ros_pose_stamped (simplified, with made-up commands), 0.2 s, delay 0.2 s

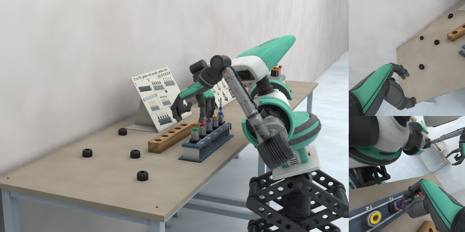R 364 -79 951, -1 1 -100, -44 90 1, 5, tips 14 35 124, 24 55 125, 6 56 125, -10 43 56, -22 42 51. L 362 426 1059, 0 -1 -100, -100 9 0, 60, tips 15 -9 124, 24 -84 125, 7 -84 125, -10 -41 66, -22 -39 60. Base. Camera 87 2038 1473, 19 -95 -24, -98 -20 0
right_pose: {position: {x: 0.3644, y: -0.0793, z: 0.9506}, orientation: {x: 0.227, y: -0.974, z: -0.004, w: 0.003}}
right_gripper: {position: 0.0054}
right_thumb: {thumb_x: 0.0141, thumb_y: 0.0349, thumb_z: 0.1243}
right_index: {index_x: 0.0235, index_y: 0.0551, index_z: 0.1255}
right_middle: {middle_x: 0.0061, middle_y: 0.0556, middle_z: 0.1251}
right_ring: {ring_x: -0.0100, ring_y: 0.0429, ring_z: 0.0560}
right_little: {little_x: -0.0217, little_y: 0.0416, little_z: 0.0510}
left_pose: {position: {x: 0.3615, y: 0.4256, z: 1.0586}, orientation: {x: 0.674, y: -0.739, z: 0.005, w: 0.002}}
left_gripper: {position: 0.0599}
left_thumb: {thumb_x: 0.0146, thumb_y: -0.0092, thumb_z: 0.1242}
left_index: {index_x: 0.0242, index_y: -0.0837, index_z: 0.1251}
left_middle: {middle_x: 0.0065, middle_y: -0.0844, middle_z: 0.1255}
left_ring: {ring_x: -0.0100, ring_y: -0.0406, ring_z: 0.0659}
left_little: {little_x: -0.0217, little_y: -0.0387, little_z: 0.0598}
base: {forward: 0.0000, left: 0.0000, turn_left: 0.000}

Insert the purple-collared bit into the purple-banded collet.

right_pose: {position: {x: 0.3647, y: -0.0792, z: 0.9620}, orientation: {x: 0.230, y: -0.973, z: -0.004, w: 0.003}}
right_gripper: {position: 0.0110}
right_thumb: {thumb_x: 0.0139, thumb_y: 0.0316, thumb_z: 0.1247}
right_index: {index_x: 0.0238, index_y: 0.0584, index_z: 0.1256}
right_middle: {middle_x: 0.0060, middle_y: 0.0588, middle_z: 0.1252}
right_ring: {ring_x: -0.0101, ring_y: 0.0431, ring_z: 0.0558}
right_little: {little_x: -0.0210, little_y: 0.0407, little_z: 0.0517}
left_pose: {position: {x: 0.3614, y: 0.4255, z: 1.0586}, orientation: {x: 0.674, y: -0.739, z: 0.004, w: 0.002}}
left_thumb: {thumb_x: 0.0146, thumb_y: -0.0095, thumb_z: 0.1241}
left_index: {index_x: 0.0242, index_y: -0.0838, index_z: 0.1251}
left_middle: {middle_x: 0.0066, middle_y: -0.0846, middle_z: 0.1255}
left_little: {little_x: -0.0214, little_y: -0.0386, little_z: 0.0598}
